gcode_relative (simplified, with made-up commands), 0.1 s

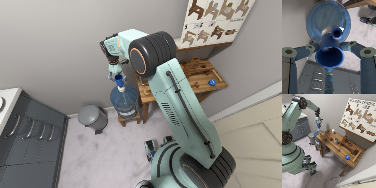R 541 261 108, -1 0 -100, -98 18 1, 50, tips 0 -31 145, 30 17 146, -29 17 145. Base. Camera 40 196 685, 50 -10 -86, -20 -98 0

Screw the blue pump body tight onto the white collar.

G91 G1 X0.0 Y0.0 Z-2.0 A0.0 B0.0 C0.0 S35.2
M100 (thumb) 0.0 -6.0 3.0
M100 (index) 6.0 4.0 5.0
M100 (middle) -6.0 4.0 5.0
